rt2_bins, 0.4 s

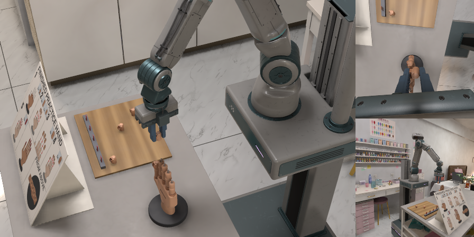R 457 45 247, 0 0 -100, -99 -17 0, 20. Base. Camera 796 1143 1470, -24 -66 -71, -93 35 -1

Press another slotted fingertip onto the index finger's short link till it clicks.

0 135 161 127 128 127 116 230 128 128 128
